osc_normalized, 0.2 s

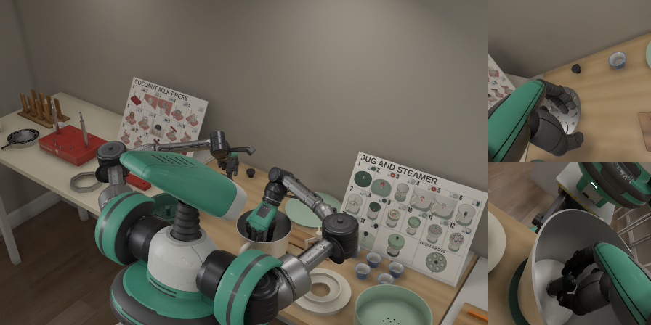R 411 3 86, -1 0 -100, -100 4 1, 24, tips 15 26 124, 24 65 125, 6 65 125, -10 40 66, -21 39 59. L 586 265 145, -1 0 -100, -90 -43 1, 38, tips 15 -20 124, 24 -73 125, 6 -74 125, -10 -40 66, -21 -39 60. Base. Camera -666 -752 1234, 67 51 -54, 60 -80 -2

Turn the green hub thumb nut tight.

[0.000, 0.000, 0.000, 0.000, -0.001, -0.068, 0.52, 0.000, 0.000, 0.000, 0.000, -0.011, 0.000, 0.000, 0.022, 0.001, 0.000, 0.000, 0.000, 0.000, 0.000, 0.000, 0.000, 0.000, 0.000, 0.000, 0.000, 0.000, 0.20, 0.000, 0.000, 0.000, 0.000, 0.000, 0.000, 0.000, 0.000, 0.000, 0.000, 0.000, 0.000, 0.000, 0.000, 0.000, 0.000, 0.000, 0.000]
